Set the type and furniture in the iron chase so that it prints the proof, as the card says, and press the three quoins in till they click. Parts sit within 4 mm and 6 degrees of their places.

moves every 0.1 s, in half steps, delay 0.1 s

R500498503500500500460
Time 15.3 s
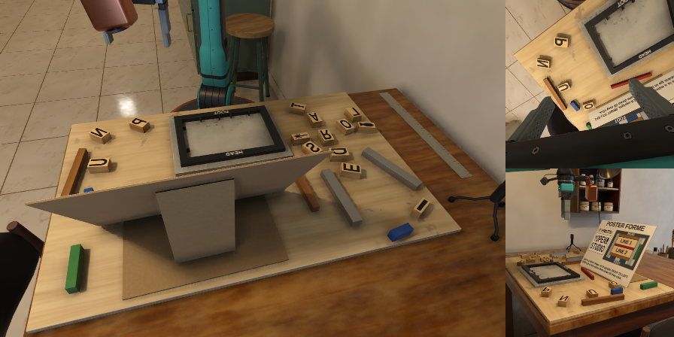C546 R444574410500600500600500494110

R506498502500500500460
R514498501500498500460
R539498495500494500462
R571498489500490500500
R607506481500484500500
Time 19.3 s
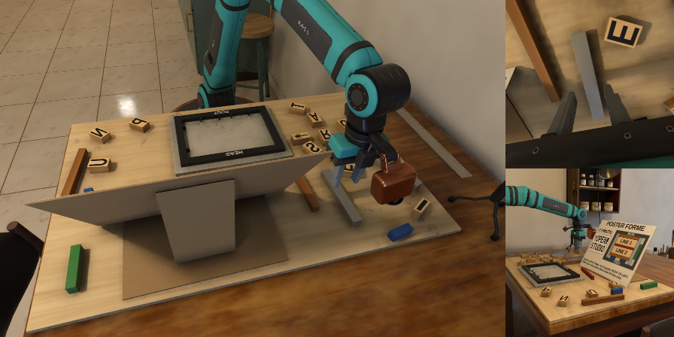C546 R557633369500600500596500527040

R499538502
R499534502
R499526502
R499520502
R499518502
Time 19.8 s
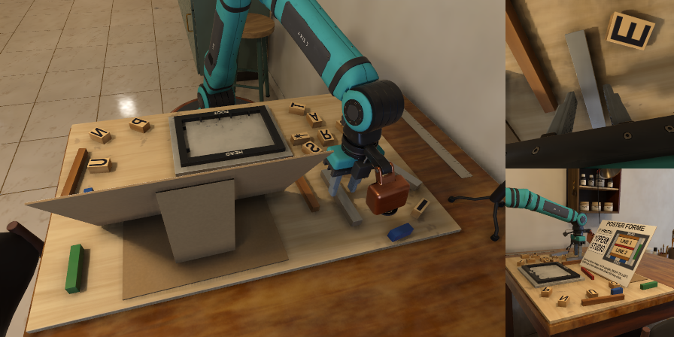C546 R557641369500600500596500527040

R499516502
R499512502
R498508503
hold
hold
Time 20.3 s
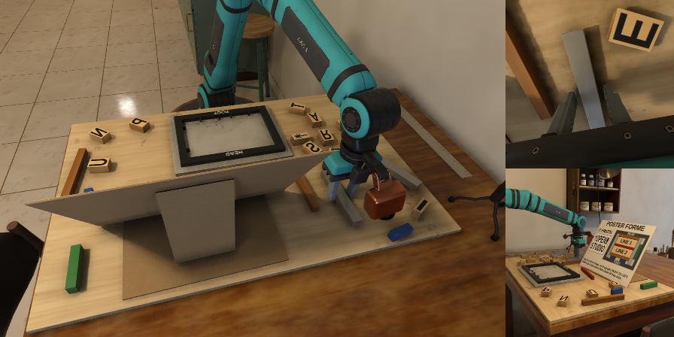C546 R557644369500600500596500527040

hold
R499496502500500500469
hold
hold
hold
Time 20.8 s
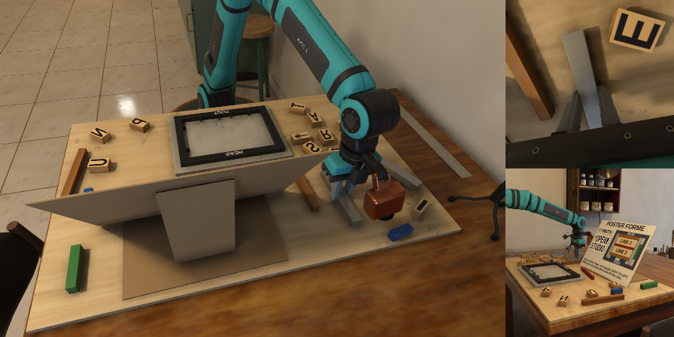C546 R557645369500600500596500527023

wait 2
R499486502
R499476502
R498456503
R494442508
R486434525
R472436547
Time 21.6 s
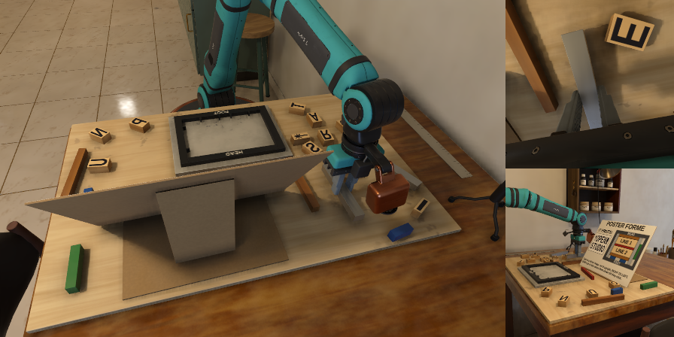C546 R556638369500600500596500527023

R448450578501500498500
R424466606503502500500
R403480620
R388488623
R376494617502500501500
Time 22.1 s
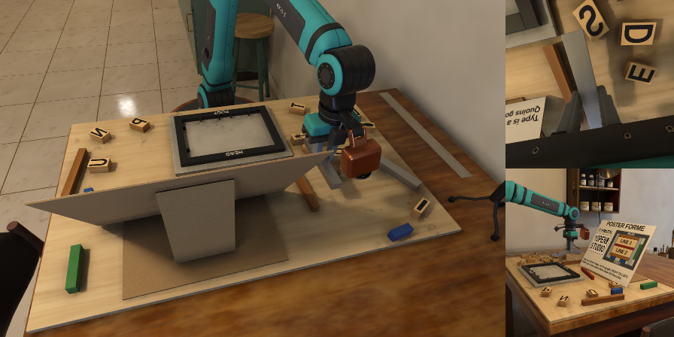C546 R543631387500600501596500527023

R365496608
R356496596503500502500
R349496586503502502500
R343498574
R339498563503502502500
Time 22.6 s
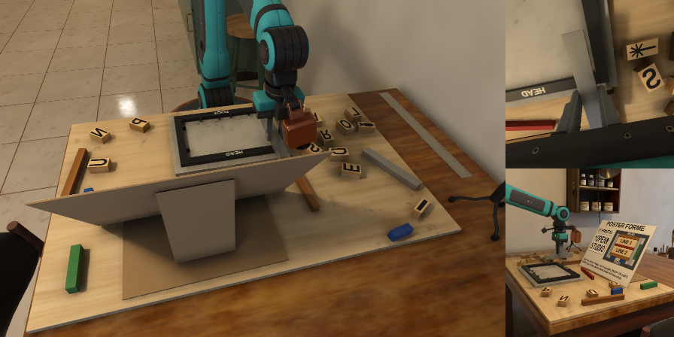C546 R515631406500600502596500526023

R336496553
R333496544
R334496537502500501500
R341498527502500501500
R367504519503502502500
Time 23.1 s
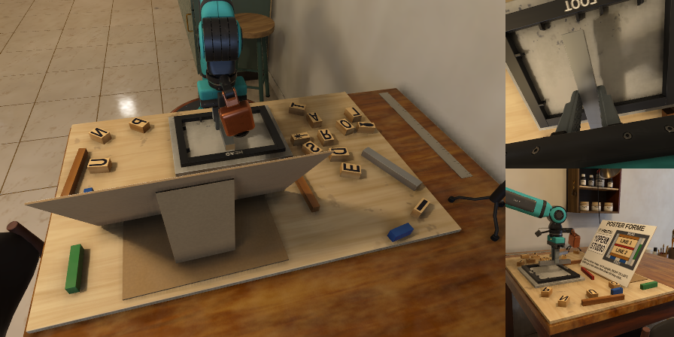C546 R482631415500600503597499526023

R399510514
R438516508
R468516503
R487510500
hold
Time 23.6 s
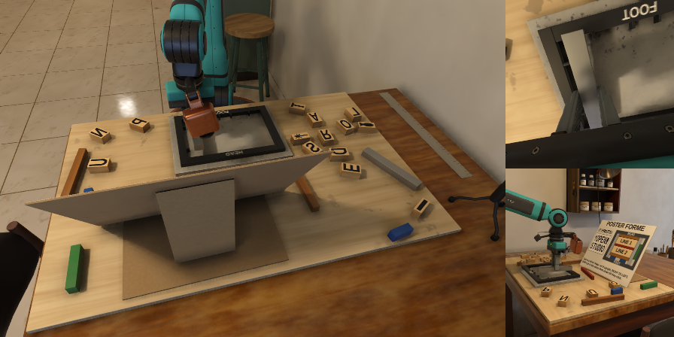C546 R465634417499600504597500525023

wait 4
R502498501
hold
hold
R502508501
R502516501499500502500
R502520501
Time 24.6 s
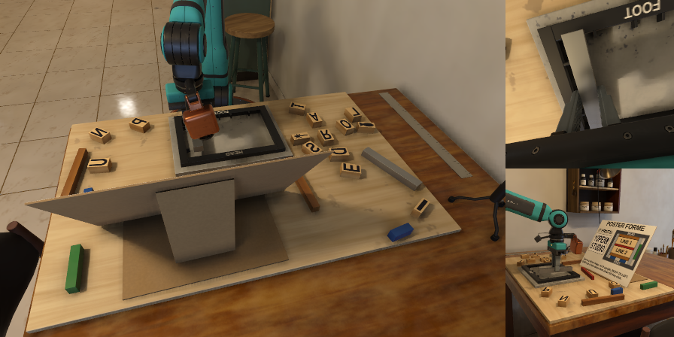C546 R465634417499600504597500525023

R502516501
R501510498
R502504497
R501504496496500499500
R501506498
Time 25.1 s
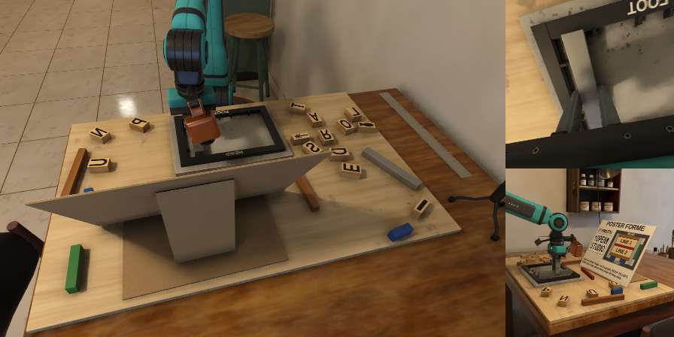C546 R466638416498600504597501525023

R499512502491500498500
R497514500
R497512500494500498500
hold
R499502502
